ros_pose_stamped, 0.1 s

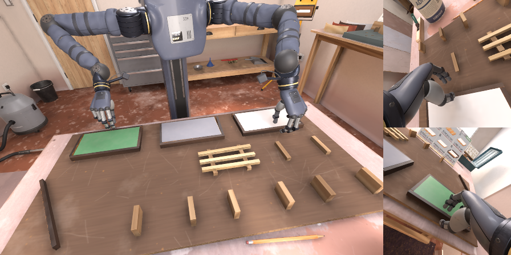R 346 -415 54, 18 -3 -98, 96 -20 18, 31, tips 15 24 124, 24 70 125, 6 70 126, -10 40 66, -21 39 60. L 660 179 64, -21 -1 -98, -98 -3 21, 31, tips 15 -24 124, 24 -70 126, 6 -70 125, -10 -40 66, -22 -39 60. Base. Camera 1025 -285 482, -74 24 -63, 36 93 -6
right_pose: {position: {x: 0.3465, y: -0.4155, z: 0.0540}, orientation: {x: 0.774, y: 0.627, z: 0.058, w: 0.069}}
right_gripper: {position: 0.0307}
right_thumb: {thumb_x: 0.0153, thumb_y: 0.0240, thumb_z: 0.1245}
right_index: {index_x: 0.0239, index_y: 0.0698, index_z: 0.1254}
right_middle: {middle_x: 0.0058, middle_y: 0.0697, middle_z: 0.1255}
right_ring: {ring_x: -0.0099, ring_y: 0.0400, ring_z: 0.0663}
right_little: {little_x: -0.0210, little_y: 0.0393, little_z: 0.0596}
left_pose: {position: {x: 0.6596, y: 0.1791, z: 0.0639}, orientation: {x: 0.714, y: -0.693, z: -0.070, w: 0.076}}
left_gripper: {position: 0.0309}
left_thumb: {thumb_x: 0.0152, thumb_y: -0.0238, thumb_z: 0.1245}
left_index: {index_x: 0.0240, index_y: -0.0697, index_z: 0.1256}
left_middle: {middle_x: 0.0063, middle_y: -0.0696, middle_z: 0.1253}
left_ring: {ring_x: -0.0096, ring_y: -0.0404, ring_z: 0.0658}
left_little: {little_x: -0.0215, little_y: -0.0388, little_z: 0.0600}
base: {forward: 0.0000, left: 0.0000, turn_left: 0.000}

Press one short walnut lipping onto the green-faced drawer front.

right_pose: {position: {x: 0.3417, y: -0.4196, z: 0.0493}, orientation: {x: 0.781, y: 0.616, z: 0.067, w: 0.082}}
right_gripper: {position: 0.0306}
right_thumb: {thumb_x: 0.0154, thumb_y: 0.0239, thumb_z: 0.1245}
right_index: {index_x: 0.0238, index_y: 0.0701, index_z: 0.1253}
right_middle: {middle_x: 0.0057, middle_y: 0.0696, middle_z: 0.1256}
right_ring: {ring_x: -0.0099, ring_y: 0.0400, ring_z: 0.0664}
right_little: {little_x: -0.0216, little_y: 0.0394, little_z: 0.0597}
left_pose: {position: {x: 0.6603, y: 0.1792, z: 0.0632}, orientation: {x: 0.714, y: -0.692, z: -0.071, w: 0.076}}
left_gripper: {position: 0.0306}
left_thumb: {thumb_x: 0.0155, thumb_y: -0.0245, thumb_z: 0.1247}
left_index: {index_x: 0.0239, index_y: -0.0698, index_z: 0.1256}
left_middle: {middle_x: 0.0055, middle_y: -0.0692, middle_z: 0.1253}
left_ring: {ring_x: -0.0096, ring_y: -0.0403, ring_z: 0.0658}
left_little: {little_x: -0.0214, little_y: -0.0386, little_z: 0.0594}
base: {forward: -0.0001, left: 0.0000, turn_left: 0.000}
